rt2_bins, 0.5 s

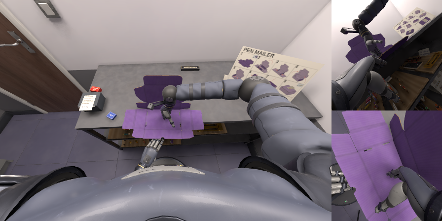R 386 -35 849, -54 -25 -81, 71 38 -59, 96, tips 15 -12 123, 21 102 125, 4 103 126, -12 107 121, -27 102 103. L 255 32 756, 59 -35 -73, -63 38 -68, 96, tips 15 13 123, 21 -104 125, 4 -104 126, -12 -106 122, -28 -105 102. Base. Head -3 60. Camera 113 -3 1460, 50 -3 -87, -5 -100 0

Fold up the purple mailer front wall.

0 128 128 128 128 128 128 0 128 128 128 128 128 128 128 131 127 128 128 128 128 128 128 147 139 176 165 186 135 0 128 128 128 128 128 128 128 127 128 127 127 127 128 128 128 128 128 128 128 128
